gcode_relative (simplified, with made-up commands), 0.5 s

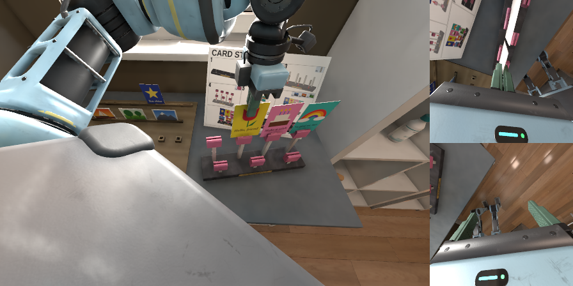R 375 -270 287, 1 1 -100, -1 -100 -1, 110. L 456 141 248, 1 -1 -100, -70 -72 0, 0. Base. Head 38 54. Camera 191 45 482, 46 36 -81, 61 -79 0

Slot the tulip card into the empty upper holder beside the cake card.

T2 G91 G1 X0.1 Y0.0 Z-11.5
